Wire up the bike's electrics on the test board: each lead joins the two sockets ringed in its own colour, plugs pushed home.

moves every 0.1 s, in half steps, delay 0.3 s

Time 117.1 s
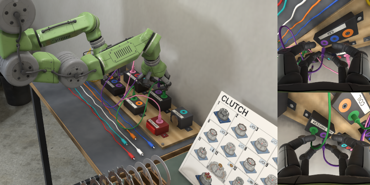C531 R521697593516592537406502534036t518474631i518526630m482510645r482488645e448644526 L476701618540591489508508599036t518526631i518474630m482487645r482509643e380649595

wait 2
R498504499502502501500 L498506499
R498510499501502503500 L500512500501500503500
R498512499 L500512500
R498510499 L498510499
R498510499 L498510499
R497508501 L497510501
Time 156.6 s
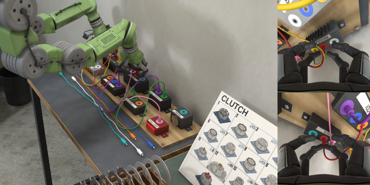C531 R499701628515591538406501535036t518474631i518526630m482508643r482491643e444642542 L469701675540592497508500600036t518526631i518474630m482484646r482517646e392644620

Rm500509498r500491498
Rm500505503r500495503
Rm500500503r500500503
Rm500497503r500504503
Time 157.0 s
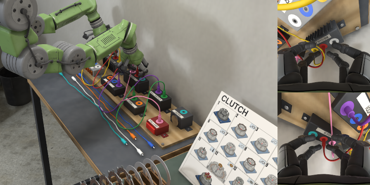C531 R499701628515591538406500535036t518474631i518526630m482514641r482485641e444642542 L470701675540592497508500600036t518526631i518474630m482484646r482517646e392644620

Rm500498503r500502503
R499498497r500501502
Rm500501502r500500502
hold
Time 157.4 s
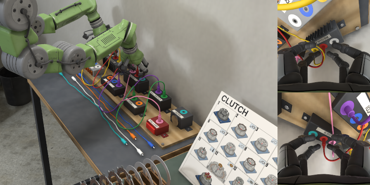C531 R499701628515591538406501535036t518474631i518526630m482516644r482484644e444642542 L470701675540592497508500600036t518526631i518474630m482484646r482517646e392644620

hold
R498488496 L498486496
R494474494 L494472494
R491456492 L488454492
R486442484497498501500 L483442489501502503500
R483436468488496500500 L475436487506508509500
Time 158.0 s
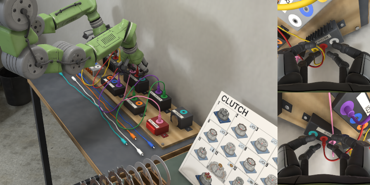C531 R499700628515591538406501535036t518474631i518526630m482516646r482484647e443642542 L469700675540592497508500600036t518526631i518474630m482484646r482517646e392644620

R483440449479490499500 L463440484514512516500
R483454425471484498500 L450454482520518525500
R486470406462482497500 L439468480525524532500
R491486395454480497500 L433482479525526535500
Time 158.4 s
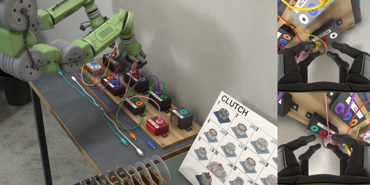C531 R497689624515592535406502534036t518474631i518526630m482516646r482484647e442639540 L466689674538593498510498599036t518526631i518474630m482484646r482517646e390641618

R494496390453478496500 L430496479527526536500
R494500390453478496500 L429502481527526536500
R494502390453478496500 L426506482527528536500
R494504390453480496500 L425506481527528536500
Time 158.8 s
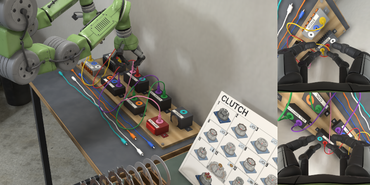C531 R494682605514598512403512519036t518474631i518526630m482516646r482484647e440635536 L453682670518598510528485595036t518526631i518474630m482484646r482517646e387640612

R494506387453480496500 L426508479527526536500
R494506387453478496500 L428510478529526537500
R494510390451478495500 L432516480529526537500
R492522398451480495500 L441530481527526536500
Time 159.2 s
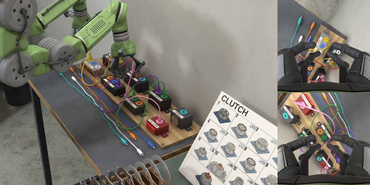C531 R493682580518597481402518498036t518474631i518526630m482516646r482484647e436635531 L437682667497596529551477583036t518526631i518474630m482484646r482517646e381645602

R490538404453478496500 L450544482528526534500
R491556414453478496500 L454554483528526534500
R488570421453480496500 L459560483528526534500
R488574433457480497500 L466562483526524533500
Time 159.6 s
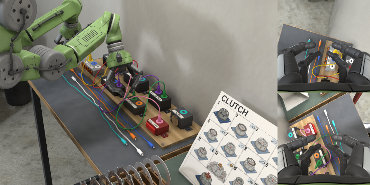C531 R492684556527584454404518476036t518474631i518526630m482516646r482484647e430639524 L422686663480584550572478566036t518526631i518474630m482484646r482517646e370651592

R489572446462480497500 L472564485526524530500
R493564467467484496500 L481560488523522527500
R496556483474488496500 L491554492520520525500
R498540496485492498500 L498538496514514519500
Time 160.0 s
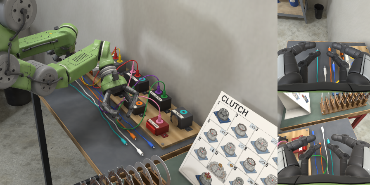C531 R491698539538564433410508457036t518474631i518526630m482516646r482484647e424649517 L413698660472566570588487546036t518526631i518474630m482484646r482517646e359657586

R498526499491494499500 L499526497508508510500
R498512499 L499512497505504503500
L497502498502502501500
R497498498500500500500
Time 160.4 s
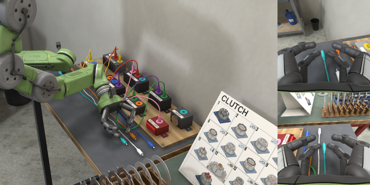C531 R490710534546549426415501448036t518474631i518526630m482516646r482484647e424654518 L410709659473549583595499532036t518526631i518474630m482484646r482517646e356660586

hold
hold
R500500500
hold
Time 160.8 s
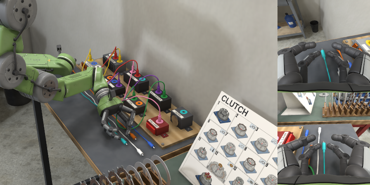C531 R490711534547547426416500446036t518474631i518526630m482516646r482484647e424654518 L410711659474547584595500530036t518526631i518474630m482484646r482517646e356660586

hold
hold
hold
L498500499
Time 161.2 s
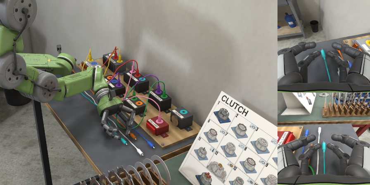C531 R490711534547547425416500446036t518474631i518526630m482516646r482484647e424654518 L410711659474547584595500530036t518526631i518474630m482484646r482517646e356660586

L497500501
hold
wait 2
R500498500500502500500 L502500501500468500500
R500500500 L503502502500442500500
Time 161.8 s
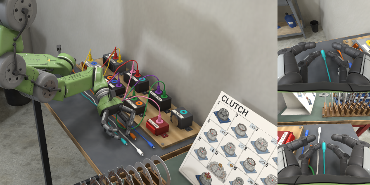C531 R490711534547547425416500446036t518474631i518526630m482516646r482484647e424654518 L410711659474547584595500530036t518526631i518474630m482484646r482517646e356660586

R501510503500502500500 L510506499502456501500
R497518505498502499500 L507514493502482501500
R491514504498504499500 L499514490502494501500
R487508499498504496500 L494508491502496501500
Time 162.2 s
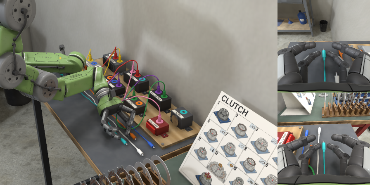C531 R490711534547547425415500447036t518474631i518526630m482516646r482484647e424654519 L410712659454547575585500553036t518526631i518474630m482484646r482517646e367661589

R481504493495506497500 L487504487503494502500
R479502489493508496500 L481502485507492504500
R490504489495506497500 L487504494507494504500
R503508492497504498500 L495508504503496502500
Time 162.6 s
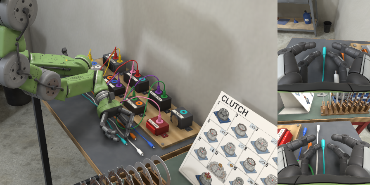C531 R488715534545544423414500450036t518474631i518526630m482516646r482484647e425655521 L410714657449545573582500558036t518526631i518474630m482484646r482517646e372661591

R507508497 L500508507r500499500
R503506499 L501506503
L500502500
L498502499500500500500m500500501r500500501
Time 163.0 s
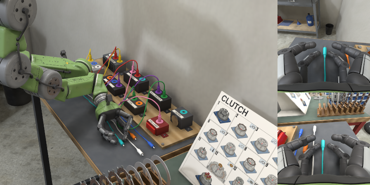C531 R487716533543541419412500453036t518474631i518526630m482516646r482484647e426655523 L408716657445541573579500561036t518526631i518474630m482484646r482517646e374661591

hold
R500502500m500500501r500500499 Lm500500501r500501501
hold
Rm500500501r500500499
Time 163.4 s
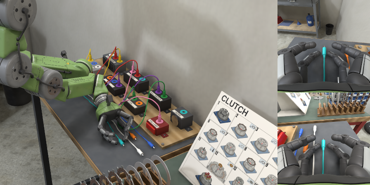C531 R487716533543541419412501453036t518474631i518526630m482516646r482483647e427655524 L408716657444541573579500561036t518526631i518474630m482484647r482516647e375661591

Lr500502500
Rr500500501 Lm500505500r500496500
Rr500500501 Lm500518492r500482492
Rm500500499 L498502499
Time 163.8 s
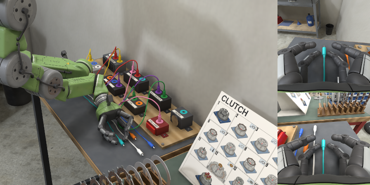C531 R487716533543541419412500453036t518474631i518526630m482516647r482484646e427655524 L408716657444541572579500561036t518526631i518474630m482484647r482516647e375661591

hold
Lm499513494
Rm500500499 Lm499513494
Lm499513494
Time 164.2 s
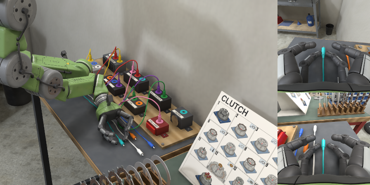C531 R487716533543541419412500453036t518474631i518526630m482516647r482484647e427655524 L408716657444540572579500561036t518526631i518474630m482488645r482511645e375661591

Rm500499500 Lm499513494
Rr500499500 Lm499513495r500488495
Rm500500501 Lm499513495
hold
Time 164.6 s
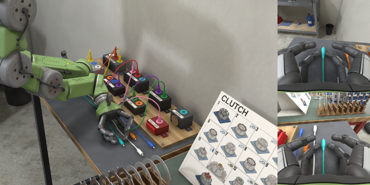C531 R487716533543541419412500453036t518474631i518526630m482516646r482484647e427655524 L408716657444540572579500561036t518526631i518474630m482488645r482510645e375661591

Rm500501502r500498501
hold
Rm500495502r500504501
Rm500482492r500518492
Rr500518492
Rm500485492
Rm499487494r500512495
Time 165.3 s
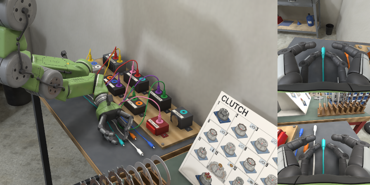C531 R487716533543541419412500453036t518474631i518526630m482515648r482485647e427655524 L408716657444541572579500561036t518526631i518474630m482488645r482510645e375661591

Rm499487494
Rm499487494
Rm499487494
Rm499487494
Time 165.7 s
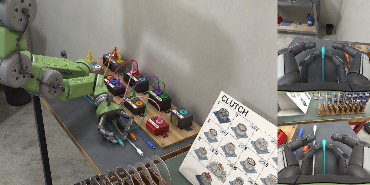C531 R487716533543541419412500453036t518474631i518526630m482512646r482489645e427655524 L408716657444540572579500561036t518526631i518474630m482488646r482510645e375661591

Rm499487495
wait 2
R500490500502500501500 L501490498498500499500
R501478503505500503500 L504478498495500497500
R502462511513500506500 L511460498489500491500
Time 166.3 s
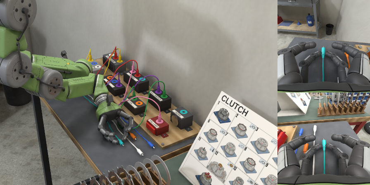C531 R487716533543541419412500453036t518474631i518526630m482512646r482489645e427655524 L408716657444540572579500561036t518526631i518474630m482488645r482510645e375661591

R505450518520502510500 L518450497482500487500
R509452520520502510500 L523452498482500487500
R508464517516500508500 L522464500486500489500e503496502
R505480510510500504500 L512480500493500493500
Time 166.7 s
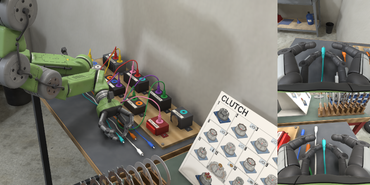C531 R488712534542546421412500453036t518474631i518526630m482512646r482489645e426654522 L410712657446545571579500561036t518526631i518474630m482488646r482510645e373660591

R502494504503500502500
hold
L498500499
hold
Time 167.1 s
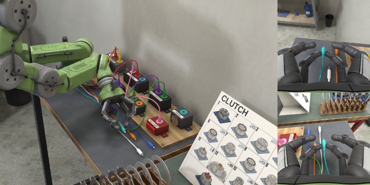C531 R489704538538557427411500454036t518474631i518526630m482512646r482489645e426651520 L414704657450557565579500561036t518526631i518474630m482488646r482510645e373659591

hold
hold
R498500499
hold
hold
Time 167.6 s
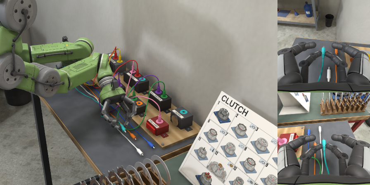C531 R489705538538558428411500454036t518474631i518526630m482512646r482489645e426651520 L414704657450557565579500561036t518526631i518474630m482488646r482510645e373659591

R503490499504502500500 L507490493498498496500
R508478498510506499500 L517480485495494492500
R518462497521510501500 L532466473491490485500
R528450497529514502500 L548454462487486475500
R538440496537518502500 L563446450483482468500
R543436496541522502500 L574442440480478461500
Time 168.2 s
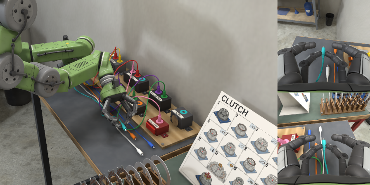C531 R490702538537560429411502455036t518474631i518526630m482512646r482489645e426650520 L416702655450559563578499562036t518526631i518474630m482488646r482510645e374658591

R547436497544522502500 L580444434478476460500
R552440497542522501500 L582448434478476460500
R554448501541522502500 L583454432476476459500
R559454504544522502500 L584458430477474457500
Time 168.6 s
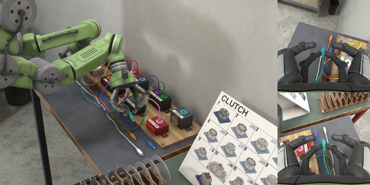C531 R498691538526578444405510469036t518474631i518526630m482512646r482489645e428645518 L429692645460577550568489572036t518526631i518474630m482488646r482510645e381651593

R560468510544520502500 L586464431477474457500
R561482515544520502500 L588470435476476459500
R563496524544522502500e527494498 L592482452478478460500e523472505
R566508530544522502500e548490495 L596492471479478458500
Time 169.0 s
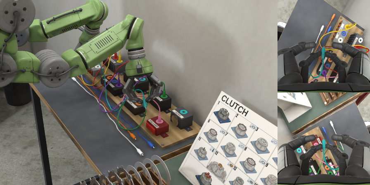C531 R510680540517593468402515490036t518474631i518526630m482512646r482489645e436638518 L449682629479593530549483585036t518526631i518474630m482488646r482510645e388639593

R566514535544520502500e550494496 L598504496479478458500e515502507
R565518536544520502500 L600514514480478461500
R563518535542522501500 L600518525481478462500
R558524532540520500500 L594524527481480462500
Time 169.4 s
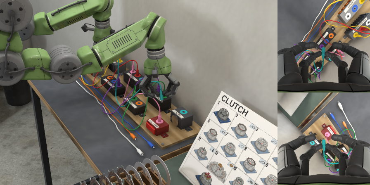C531 R525679545512599498401512511036t518474631i518526630m482512646r482489645e447635518 L470678618504599514529486595036t518526631i518474630m482488646r482510645e394635594

R545532526534516498500 L576534522484484469500
R531540518524512499500 L555542518490488475500
R517548511514508500500e509510496 L532550513495492482500e506532509
R503550507 L512550508
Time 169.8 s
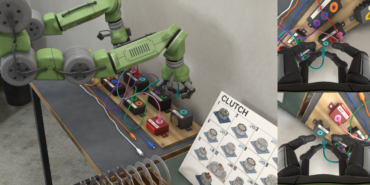C531 R538682553512596524404505527036t518474631i518526630m482512646r482489645e457635516 L490682621526596503513493599036t518526631i518474630m482488646r482510645e401636599

R496540502501500498500 L502540504500498496500
R496526502501500498500 L499530502
R496514500
hold
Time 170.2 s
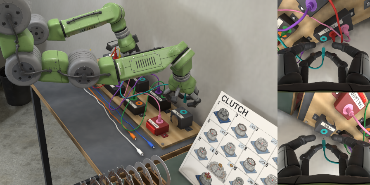C531 R544693557514591538406499535036t518474631i518526630m482512646r482489645e460637515 L501692624540592499505499600036t518526631i518474630m482488646r482510645e403642601

hold
L497502501
hold
L497500501
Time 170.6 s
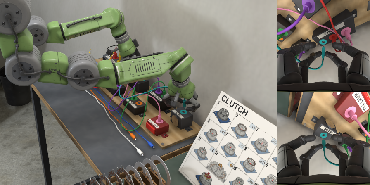C531 R544697557514591539406500535036t518474631i518526630m482512646r482489645e460639515 L502696625541591499504499600037t518527631i518474630m482488646r482510645e403643601

R498496503
hold
hold
hold
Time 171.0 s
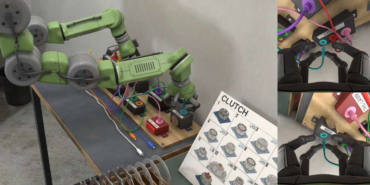C531 R544697557514591539406500535036t518474631i518526630m482512646r482489645e460639515 L502696625541591499504499600037t518526631i518474630m482488646r482510645e402643601

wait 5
R497504501501500503500e511486502 L498506499494500501500e507488504
R497512501498500506500e517484504 L497514498492500502500
R500514500e514492504 L496516500
R497514501e508504503 L496518500
R497508501500500500500e504504500 L497512501e502504501
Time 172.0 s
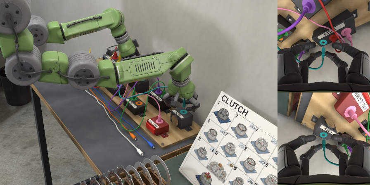C531 R544697557514591539406499535036t518474631i518526630m482512646r482489645e460638515 L502697624540591498504500600037t518526631i518474630m482488646r482510645e403642601

R497508501 L497510501e505496503
R497506501 L497508501e505496503
R496508500 L497508501e505502503
R496510500 L497510501
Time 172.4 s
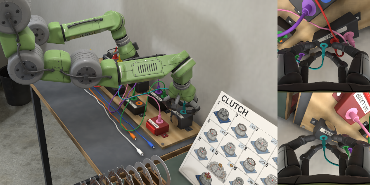C531 R544700557511592538406497535036t518474631i518526630m482512646r482489645e462637515 L501700624540592497504502600036t518526631i518474630m482488646r482510645e403643601

R497510501 L497512501
hold
hold
hold
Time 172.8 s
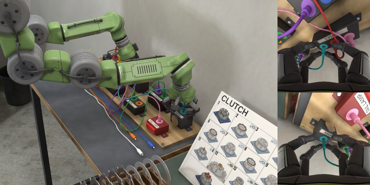C531 R544701557512592538406498535036t518474631i518526630m482512646r482489645e462638515 L501701624540591497504502600036t518526631i518474630m482488645r482510645e403643602

R497510501 L498512499
R496512500 L498514499
R496514500 L497516501
R496516500 L496516500
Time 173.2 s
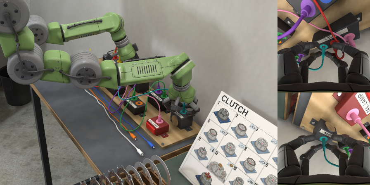C531 R544701557512591539406498535036t518474631i518526630m482512646r482489645e462638515 L501701624541591497504502600036t518526631i518474630m482488645r482510645e403643602

L496516500
hold
hold
Rm500508500r500490500
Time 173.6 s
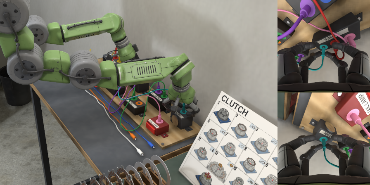C531 R544702557513591539406498535036t518474631i518526630m482512646r482490644e462638515 L501702624541591497504502600036t518526631i518474630m482488645r482510645e403643602

Rm500509499r500492498
Rr500492498
Rm500505500r500494500
Rm500499501r500499502
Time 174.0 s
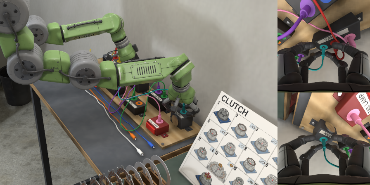C531 R544702557512591539406498535036t518474631i518526630m482512645r482489644e462638515 L502702624541591497504502600036t518526631i518474630m482488645r482510644e403643602

Rm500497502r500502503
hold
Rr500503502
R500500500
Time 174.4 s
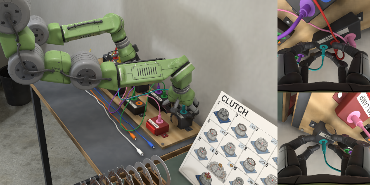C531 R544704557512592538406497535036t518474631i518526630m482520645r482480644e462639515 L502702624541591497504502600036t518526631i518474630m482488645r482510644e403643601

Rm500499500
hold
hold
Lm500494500r500507500
